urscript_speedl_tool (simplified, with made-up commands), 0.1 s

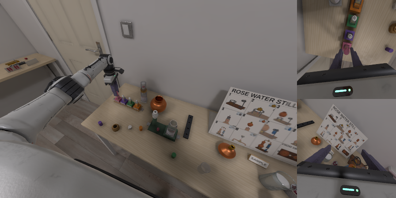R 573 284 -2, 27 55 79, 91 -41 -2, 128. L -247 512 568, 0 100 0, -8 0 -100, 31. Base. Head 20 46. Camera 1340, 0 72 70, 100 0 0

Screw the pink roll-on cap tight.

right: speedl(in_tool([0.000, 0.000, 0.000, 0.00, 0.00, 0.00]), a=5)
right: rq_move(0)
left: speedl(in_tool([0.000, 0.000, 0.000, 0.00, 0.00, 0.00]), a=5)
left: rq_move(192)
set_base([0.000, 0.000, 0.00])
set_head([0.00, 0.00])
